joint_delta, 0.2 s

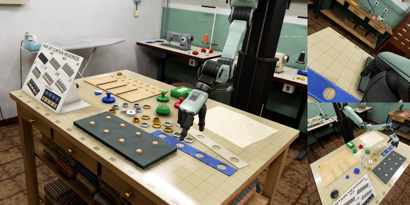R joints -38 49 59 -11 -72 22, 719 471 85, -1 4 -100, 96 28 0, 74, tips 19 -7 149, 19 120 150, 8 53 89, -13 48 80. Torso joints 652. Base. Camera 1356 1239 595, -47 -80 -37, -87 48 7

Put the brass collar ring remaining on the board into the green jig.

R500500500500500500508t500493498i500505499m500499499r500500500 B500500500
